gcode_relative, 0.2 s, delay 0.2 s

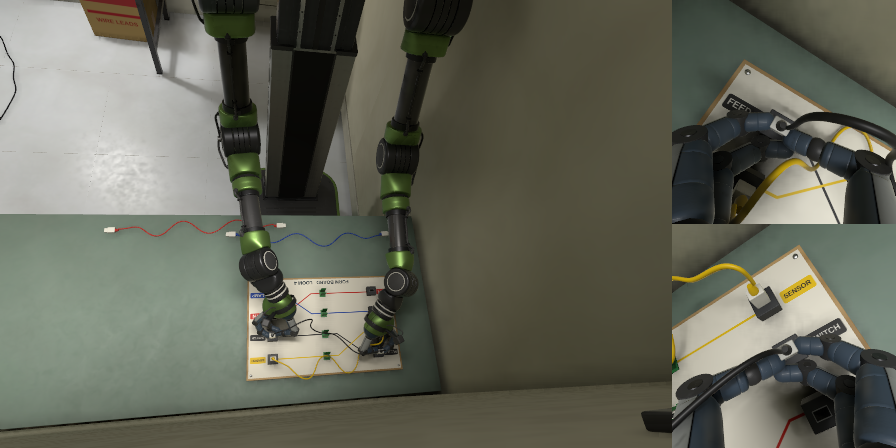R 674 -114 31, 55 -9 -83, -39 -91 -15, 0, tips 0 -8 126, 12 17 132, -12 -3 126. L 734 175 31, 55 13 -82, 41 -90 14, 0, tips 0 8 126, 12 -17 132, -12 3 125. Base. Camera 844 -161 1162, -40 20 -89, 8 98 18

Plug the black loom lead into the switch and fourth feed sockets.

T1 G91 G1 X-0.9 Y1.1 Z0.1
T2 G91 G1 X-1.2 Y-0.9 Z0.0
